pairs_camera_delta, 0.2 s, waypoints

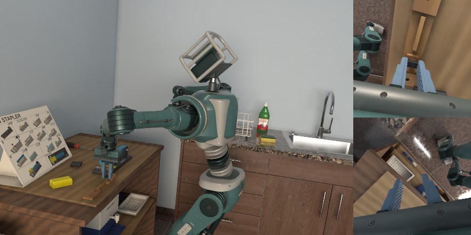R -8 44 1874, -10 98 18, 73 20 -65, 37. L -304 254 1342, -8 98 19, -97 -12 20, 19. Base. Camera 577, 9 -98 -19

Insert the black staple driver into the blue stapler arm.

R: position x=+0 y=+0 z=+0 rotation rx=+0.4 ry=+0.2 rz=-0.7 | L: position x=-4 y=-30 z=+10 rotation rx=+0.1 ry=-0.1 rz=+0.7 grip=-19 | base forward=+0 left=+0 turn_left=+0.0
